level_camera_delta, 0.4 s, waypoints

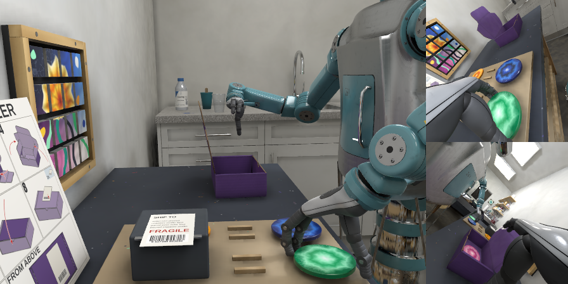R 81 172 1196, -5 83 -56, -10 -56 -82, 96, tips 16 -36 107, 21 129 107, 4 130 108. L 173 295 532, -2 100 2, 75 3 -66, 96, tips 15 18 119, 21 -101 125, 4 -103 125. Base. Camera 322, 0 18 98, 100 2 0

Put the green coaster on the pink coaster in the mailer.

R500500500t500500500i500500500m500500499 L500500500500500500482t500490504i500506500m500513500 B500500500
